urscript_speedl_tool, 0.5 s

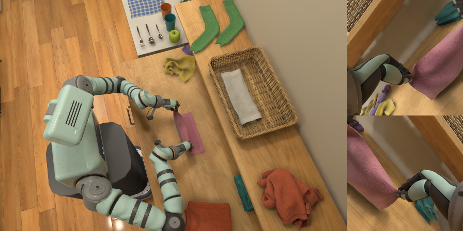R 31 1191 315, 28 95 13, 87 -31 40, 0, tips 14 30 105, 19 43 106, 4 39 105. L -30 1181 518, 30 95 5, -94 31 -14, 0, tips 13 -32 106, 17 -43 106, 3 -39 106. Base. Camera 2130, -3 93 38, 100 4 0

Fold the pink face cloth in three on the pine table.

speedl(in_tool([0.009, -0.097, 0.044, 0.11, 0.00, 0.00]), a=5) # right
rq_move(255) # right
set_thumb([0.000, 0.000, 0.000]) # right
set_index([0.000, 0.000, 0.000]) # right
set_middle([0.000, 0.000, 0.000]) # right
speedl(in_tool([0.015, 0.095, 0.042, -0.10, 0.00, 0.00]), a=5) # left
rq_move(255) # left
set_thumb([0.000, 0.000, 0.000]) # left
set_index([0.000, 0.000, 0.000]) # left
set_middle([0.000, 0.000, 0.000]) # left
set_base([0.000, 0.000, 0.000])
